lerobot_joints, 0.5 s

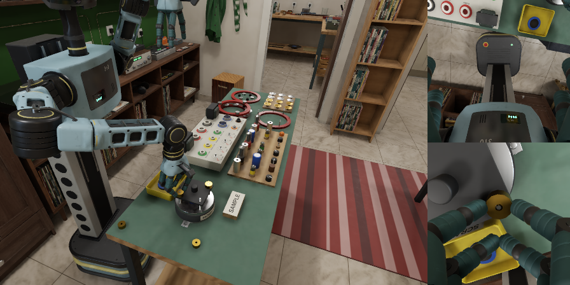R joints 103 53 -113 100 -85 77 -10, 485 -255 103, 0 -1 -100, -57 -82 1, 19, tips 19 -18 130, 19 18 131, -19 7 128, -19 -6 128. L joints 154 -6 -128 47 -18 111 -46, 412 0 510, 0 0 -100, 0 -100 0, 112, tips 19 66 131, 19 -66 131, -19 -66 131, -19 66 131. Torso joints 674. Base. Camera 702 -811 680, -14 82 -56, 98 19 3
{"right_j1.pos": 103.3, "right_j2.pos": 53.3, "right_j3.pos": -113.3, "right_j4.pos": 100.3, "right_j5.pos": -84.7, "right_j6.pos": 76.6, "right_j7.pos": -10.3, "right_grip.pos": 17, "right_thumb_x.pos": 18.8, "right_thumb_y.pos": -17.5, "right_thumb_z.pos": 130.5, "right_index_x.pos": 18.6, "right_index_y.pos": 17.8, "right_index_z.pos": 131.1, "right_middle_x.pos": -18.6, "right_middle_y.pos": 7.0, "right_middle_z.pos": 127.7, "right_ring_x.pos": -18.6, "right_ring_y.pos": -6.1, "right_ring_z.pos": 127.7, "left_j1.pos": 153.7, "left_j2.pos": -6.1, "left_j3.pos": -127.5, "left_j4.pos": 46.7, "left_j5.pos": -18.4, "left_j6.pos": 111.1, "left_j7.pos": -46.2, "left_grip.pos": 100, "left_thumb_x.pos": 18.6, "left_thumb_y.pos": 66.1, "left_thumb_z.pos": 131.0, "left_index_x.pos": 18.6, "left_index_y.pos": -66.1, "left_index_z.pos": 131.0, "left_middle_x.pos": -18.6, "left_middle_y.pos": -66.1, "left_middle_z.pos": 131.0, "left_ring_x.pos": -18.6, "left_ring_y.pos": 66.1, "left_ring_z.pos": 131.0, "t1.pos": 674.4, "forward.pos": 0.0, "left.pos": 0.0, "turn_left.pos": 0.0}

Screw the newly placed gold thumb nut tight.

{"right_j1.pos": 102.7, "right_j2.pos": 51.6, "right_j3.pos": -112.8, "right_j4.pos": 98.6, "right_j5.pos": -84.5, "right_j6.pos": 76.4, "right_j7.pos": 18.3, "right_grip.pos": 2, "right_thumb_x.pos": 18.9, "right_thumb_y.pos": -1.7, "right_thumb_z.pos": 125.0, "right_index_x.pos": 18.6, "right_index_y.pos": -6.1, "right_index_z.pos": 120.5, "right_middle_x.pos": -18.6, "right_middle_y.pos": -6.3, "right_middle_z.pos": 120.9, "right_ring_x.pos": -18.6, "right_ring_y.pos": 6.1, "right_ring_z.pos": 120.7, "left_j1.pos": 153.8, "left_j2.pos": -6.1, "left_j3.pos": -127.5, "left_j4.pos": 46.7, "left_j5.pos": -18.4, "left_j6.pos": 111.1, "left_j7.pos": -46.1, "left_grip.pos": 100, "left_thumb_x.pos": 18.6, "left_thumb_y.pos": 66.1, "left_thumb_z.pos": 131.0, "left_index_x.pos": 18.6, "left_index_y.pos": -66.1, "left_index_z.pos": 131.0, "left_middle_x.pos": -18.6, "left_middle_y.pos": -66.1, "left_middle_z.pos": 131.0, "left_ring_x.pos": -18.6, "left_ring_y.pos": 66.1, "left_ring_z.pos": 131.0, "t1.pos": 674.4, "forward.pos": 0.0, "left.pos": 0.1, "turn_left.pos": 0.0}
